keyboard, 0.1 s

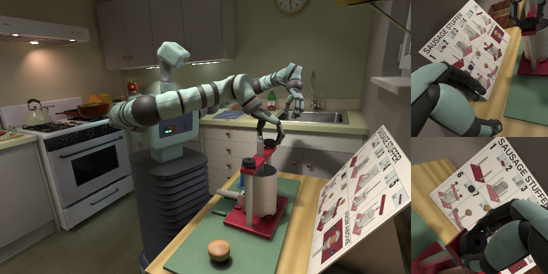R 193 227 685, -1 100 0, 92 1 -39, 27, tips 11 19 104, 18 59 105, 4 58 104. L 341 187 910, -33 94 -9, -27 0 96, 39, tips 13 -13 104, 18 -65 106, 4 -65 105. Base. Camera 448, -2 28 96, 100 6 0

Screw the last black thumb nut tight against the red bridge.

R> e11 x15 thumb 0 -3 1 index 0 2 0
